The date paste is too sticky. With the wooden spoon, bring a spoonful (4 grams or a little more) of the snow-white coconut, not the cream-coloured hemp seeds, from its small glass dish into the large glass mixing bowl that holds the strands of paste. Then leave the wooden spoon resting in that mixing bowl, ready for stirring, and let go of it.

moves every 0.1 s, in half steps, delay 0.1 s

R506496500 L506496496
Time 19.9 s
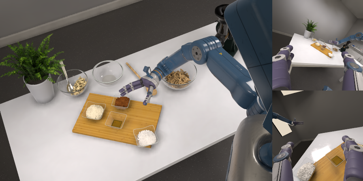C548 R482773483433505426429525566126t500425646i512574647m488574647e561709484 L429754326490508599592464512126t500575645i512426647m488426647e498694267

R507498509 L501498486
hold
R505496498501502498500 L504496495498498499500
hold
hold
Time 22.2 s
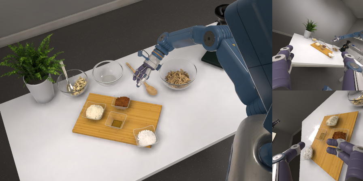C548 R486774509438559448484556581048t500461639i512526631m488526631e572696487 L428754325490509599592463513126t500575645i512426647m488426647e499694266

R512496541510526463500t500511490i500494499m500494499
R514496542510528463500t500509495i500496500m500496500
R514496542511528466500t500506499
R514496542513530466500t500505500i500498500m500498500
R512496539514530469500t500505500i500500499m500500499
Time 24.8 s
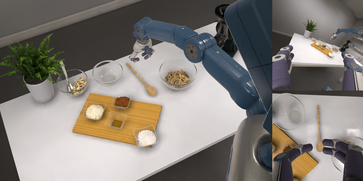C548 R491778549490598518585499552023t500480629i512519630m488519630e554701478 L428756325490509599592463513126t500575645i512426647m488426647e498695267

R517538489e475594492 L504538495e471562536
R517550489e475602492 L504550495e468570539
R517550489e475600492 L503550497e468570539
R518544488e476596490 L505544498e471566536
R518542488e478596491 L506542496e473566535
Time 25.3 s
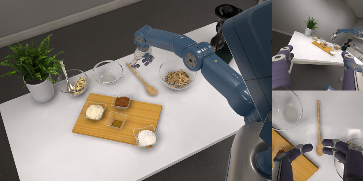C548 R491791549490598518585499552023t500480629i512519630m488519630e553713478 L428769325490509599592463513126t500575645i512426647m488426647e498707267

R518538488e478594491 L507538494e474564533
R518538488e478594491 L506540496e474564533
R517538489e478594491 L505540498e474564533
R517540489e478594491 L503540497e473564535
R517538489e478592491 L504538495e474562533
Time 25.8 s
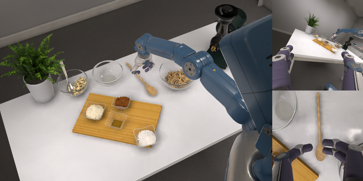C548 R491802549490598518585499552023t500480629i512519630m488519630e553725478 L428780325489509599592463513126t500575645i512426647m488426647e497718268

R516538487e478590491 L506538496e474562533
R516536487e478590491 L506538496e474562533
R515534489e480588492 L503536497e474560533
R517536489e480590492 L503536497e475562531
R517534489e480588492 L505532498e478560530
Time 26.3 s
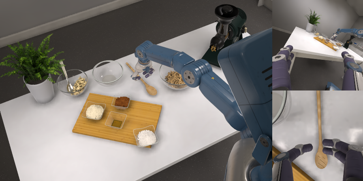C548 R491812549490598518585499552023t500480629i512519630m488519630e553736478 L428790325489509599592463513126t500575645i512426647m488426647e497729268

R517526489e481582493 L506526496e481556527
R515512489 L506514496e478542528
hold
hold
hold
